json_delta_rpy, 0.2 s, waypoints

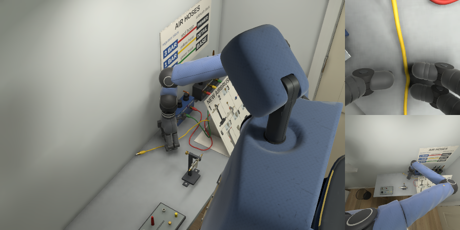R 576 -573 4, 1 3 -100, -72 69 1, 21, tips 0 -22 159, 15 21 160, -15 21 160. Base. Camera -10 582 1391, 32 -66 -68, -90 -43 -1

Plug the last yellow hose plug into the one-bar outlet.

{"arm": {"position": {"x": -1.6, "y": 7.6, "z": -0.9}, "rotation": {"roll": -0.4, "pitch": -0.5, "yaw": 1.8}, "grip": 0.14, "thumb": {"thumb_x": 0.0, "thumb_y": -0.1, "thumb_z": 0.0}, "index": {"index_x": 0.0, "index_y": 0.1, "index_z": -0.1}, "middle": {"middle_x": 0.0, "middle_y": -0.1, "middle_z": -0.1}}}
